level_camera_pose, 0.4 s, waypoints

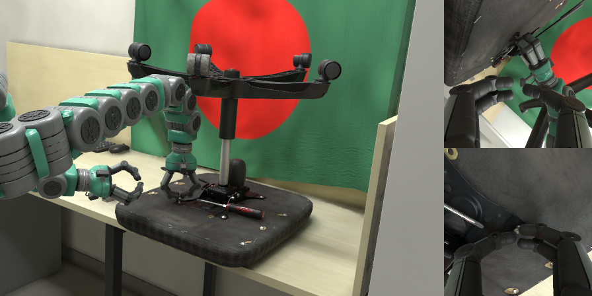R -93 513 1364, 0 100 0, -98 0 -22, 2, tips 0 -11 129, 12 9 130, -12 6 130. L -192 434 1261, 89 13 44, -27 -63 73, 12, tips 0 15 129, 12 -14 130, -12 -14 130. Camera 591, 2 25 97, 100 -7 0
R477628591500600500402500478002t500500500i500500500m500500500 L452609565589513544473437573012t500500500i500500500m500500500

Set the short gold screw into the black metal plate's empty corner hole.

R478629591501600500410500543000t500501500i500498500 L452609565589512544473438573012
